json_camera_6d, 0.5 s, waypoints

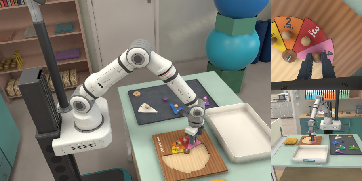R 297 260 1234, 6 80 59, 64 -49 60, 17. Base. Camera 1005, -6 -80 -59
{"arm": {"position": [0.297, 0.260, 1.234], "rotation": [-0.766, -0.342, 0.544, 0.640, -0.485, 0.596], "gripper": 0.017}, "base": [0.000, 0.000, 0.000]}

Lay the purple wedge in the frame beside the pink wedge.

{"arm": {"position": [0.297, 0.259, 1.233], "rotation": [-0.767, -0.342, 0.544, 0.639, -0.489, 0.594], "gripper": 0.032}, "base": [0.000, 0.000, 0.000]}
